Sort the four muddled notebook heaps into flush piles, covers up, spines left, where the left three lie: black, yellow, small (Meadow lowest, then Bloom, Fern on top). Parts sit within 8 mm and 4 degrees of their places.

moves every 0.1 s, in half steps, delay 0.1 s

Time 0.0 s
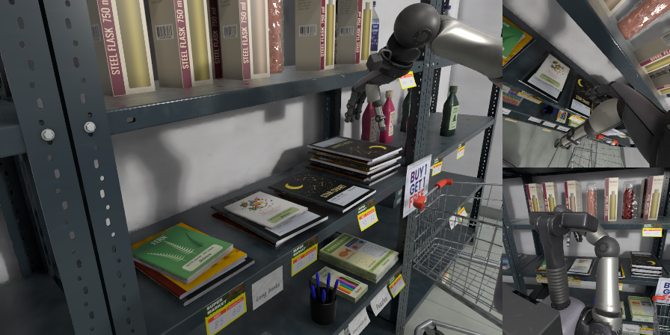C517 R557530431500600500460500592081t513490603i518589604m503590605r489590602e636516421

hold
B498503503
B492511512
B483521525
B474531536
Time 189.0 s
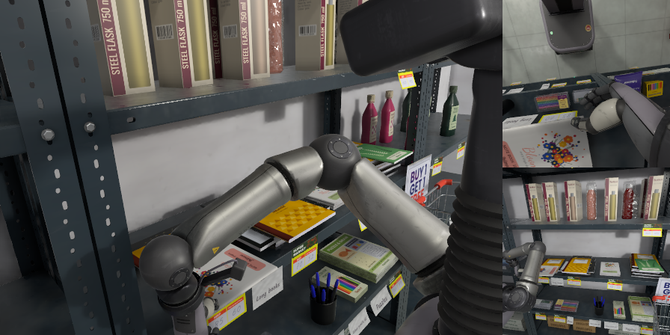C517 R480599373521553582487585448026t512520605i517559605m503559605r489559602e531536386

R553428484502474501500
R559432490502466501500
R555454508500456500500
R552476526501446498500
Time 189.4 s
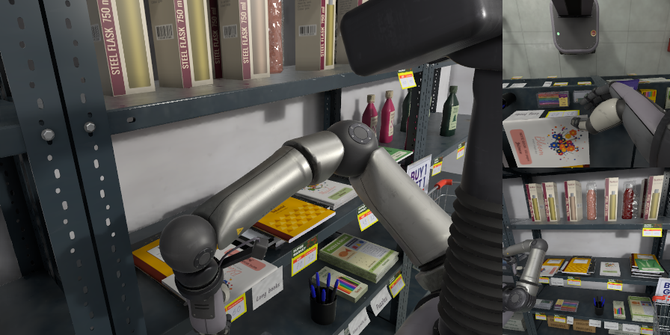C517 R487590371509553584494585447026t512520605i517559605m503559605r489559602e539530388

R554492544501434498500
R558498556501422498500e605528578
R563500566500414500500e628548586
R565500571500408500500
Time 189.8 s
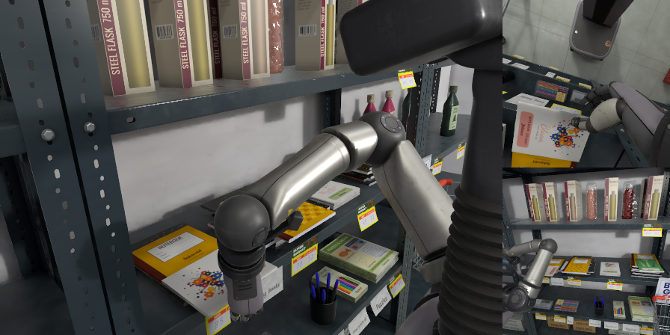C517 R495586377478553582514585449026t512520605i517559605m503559605r489559602e554530398

R566500576500404500500
R565500578501402498500
R559500576501404498500
R554498573502410501500
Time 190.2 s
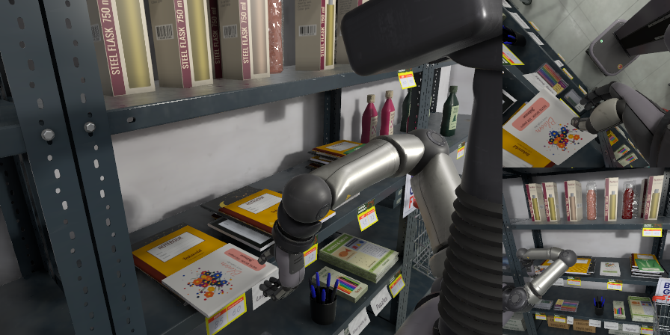C517 R505587389438553557539585464026t512520605i517559605m503559605r489559602e582544411

R545500568502420501500
R535498560502434501500
R522500538501456498500
hold
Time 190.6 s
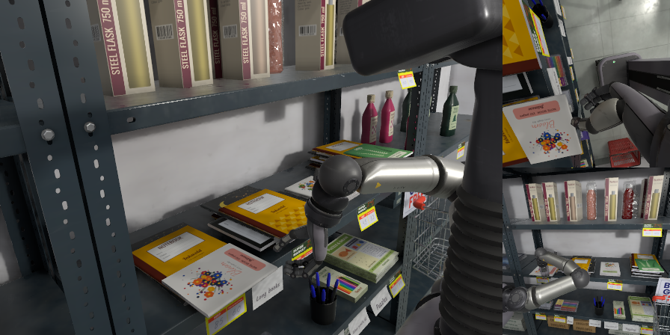C517 R513587400418553521551585486026t512520605i517559605m503559605r489559602e604560411

R500498504
R498498499
R498498499502500501500
hold
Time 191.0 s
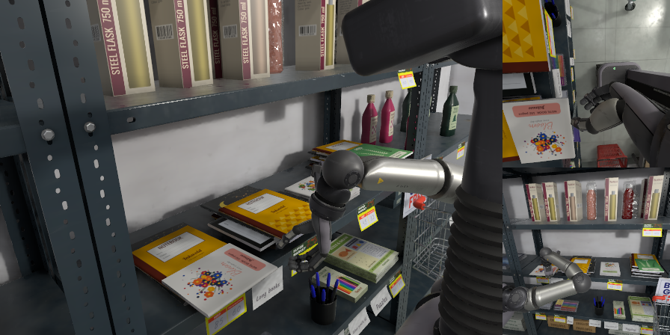C517 R514587402416553513553585491026t512520605i517559605m503559605r489559602e607562410

hold
R494522521500486500500
R490546543500474500500
R485566558500470500500
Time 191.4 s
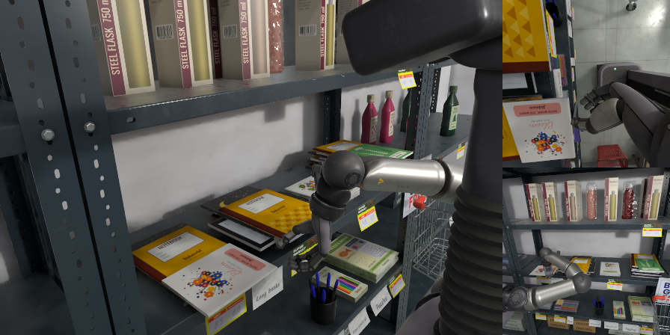C517 R514587403416553512552585493026t512520605i517559605m503559605r489559602e607563410

R481570557500474500500
R484550537
R491526518
hold
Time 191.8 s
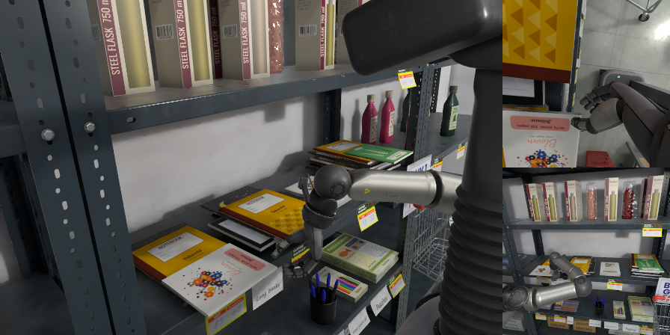C517 R511598412415553498553585501026t512520605i517559605m503559605r489559602e608567410

hold
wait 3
R497498497
hold
hold
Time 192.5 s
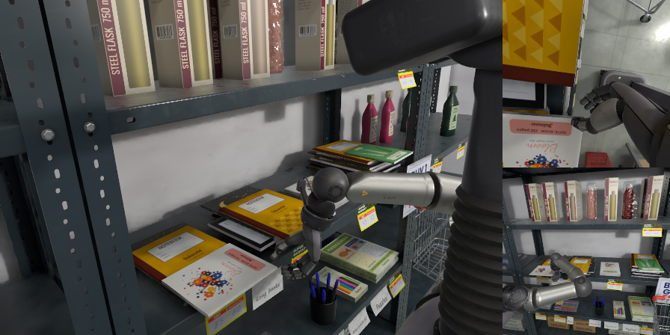C517 R511599412415553498553585501026t512520605i517559605m503559605r489559602e608567410

hold
hold
R484498498500498500500
R467498496
R452498497
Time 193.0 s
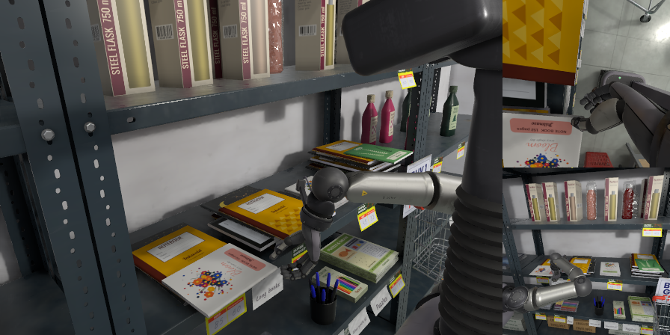C517 R511599412415553498553585501026t512520605i517559605m503559605r489559602e607567411

R446500497
R450500496
R461498496501500503500
R480492497500500517500
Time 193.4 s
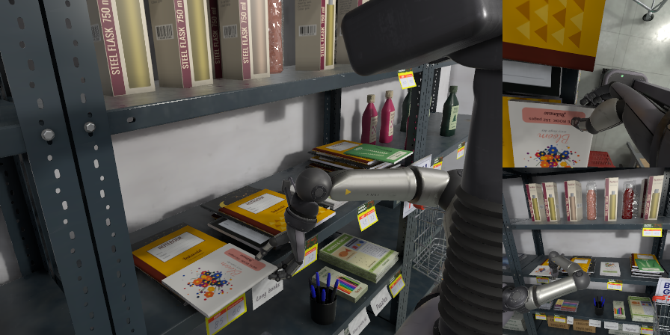C517 R503599412415553497553585502026t512520605i517559605m503559605r489559602e599563413

R498486499499500536500
R511478500497500561500
R517474500497500578500
R516472497497500578500
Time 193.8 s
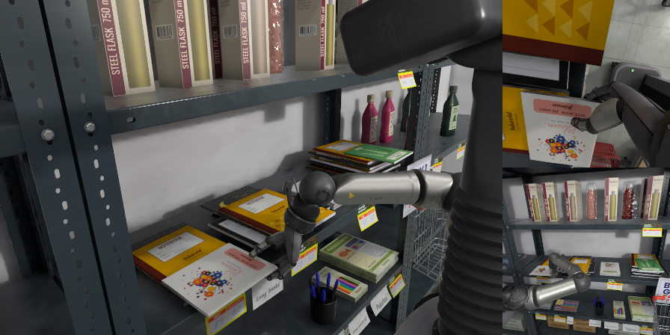C517 R500597412407537497537593501026t512520605i517559605m503559605r489560602e605566412

R513476499499500566500t500505500i500496500m500496500
R507484498500500540500t500506500i500495500m500495500
Ri500495500m500495500
Rt500506500i500495500m500501500
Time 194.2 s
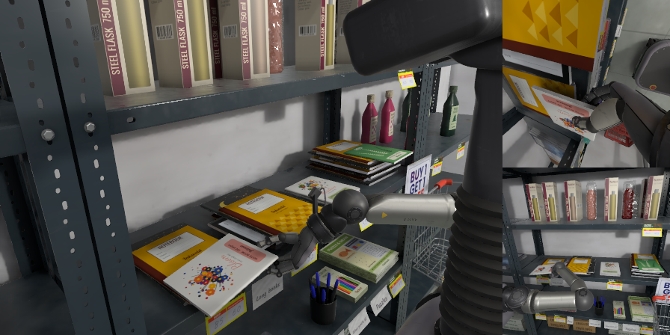C517 R502592412400498497498600500021t512523605i517556605m503557606r489560602e619576404

Rt500505500i500495500
Rt500505500i500497500
Rt500505500i500501500
Rt500505500i500501500
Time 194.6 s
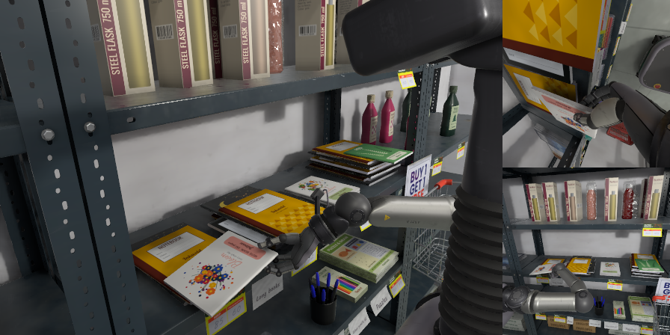C517 R502591412400496497496600500013t512529605i517552606m503558606r489559602e620576403

Rt500506500
Rt500503499i500496499m500498499
Rt501508496i500492498m500496499r500499500
Rt502515492i500488496m500494498r501498500
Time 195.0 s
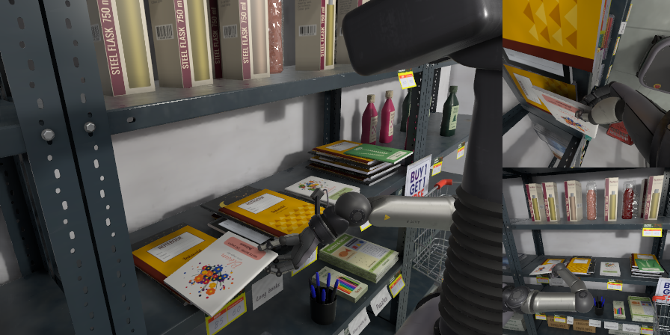C517 R502591412400496497496600500008t512535605i518554606m503558605r489559602e620576403

Rt503519490i499486495m500494498r501497499
Rr500497499
hold
Rt503517492
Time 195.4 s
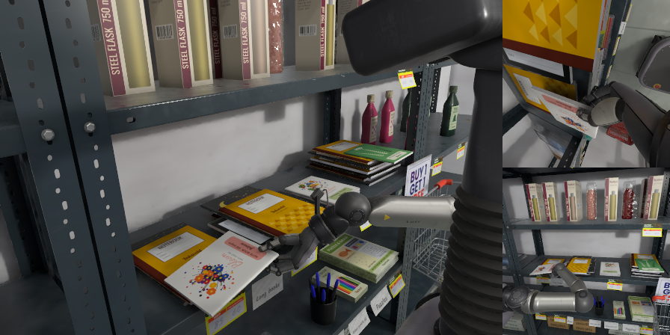C517 R502591412400496497496600500004t512537603i517552605m503555604r490557601e620576403

hold
R499498497
R499496497
R501484498500500504500
R501466498498500510500
R501444498498500516500
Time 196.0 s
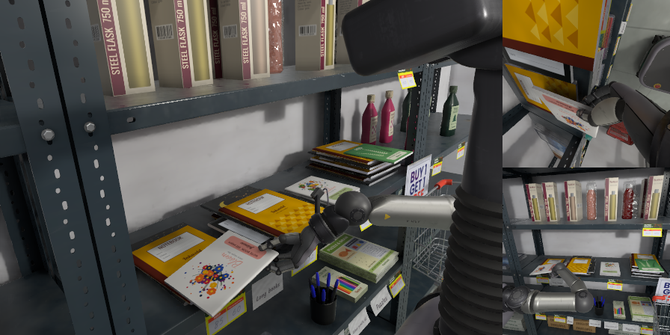C517 R502590412400495497495600500004t512537603i517552605m503555604r489557601e620576403

R501428498499500521500
R503426499500500523500
R503434499499500521500
R501456498
